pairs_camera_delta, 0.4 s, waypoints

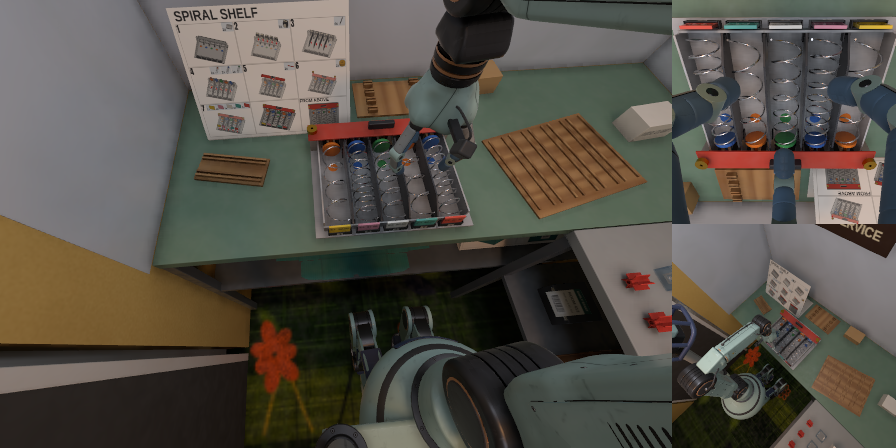R 143 -118 453, 1 43 90, -91 -38 19, 70, tips 0 -43 146, 37 21 147, -37 21 146. Base. Camera 602, 0 -43 -90

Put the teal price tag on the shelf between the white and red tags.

done
